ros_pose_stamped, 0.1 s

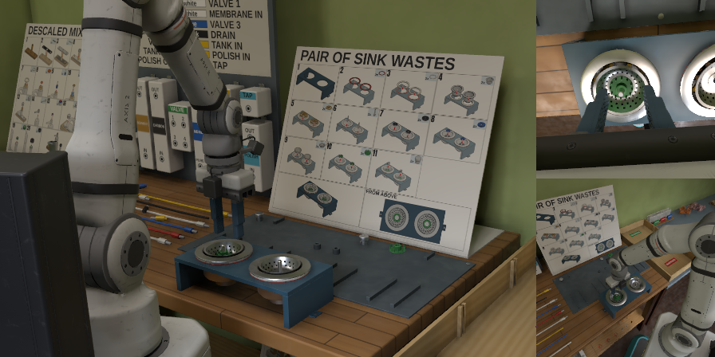R 416 -66 116, 1 0 -100, -40 -92 0, 40. Camera -828 -525 618, 92 27 -29, 27 -96 -5
pose: {position: {x: 0.4159, y: -0.0664, z: 0.1158}, orientation: {x: 0.979, y: -0.202, z: 0.005, w: 0.000}}
gripper: {position: 0.0404}

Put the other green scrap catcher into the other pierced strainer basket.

pose: {position: {x: 0.4433, y: -0.1043, z: 0.1206}, orientation: {x: 0.979, y: -0.203, z: 0.004, w: 0.001}}
gripper: {position: 0.0439}
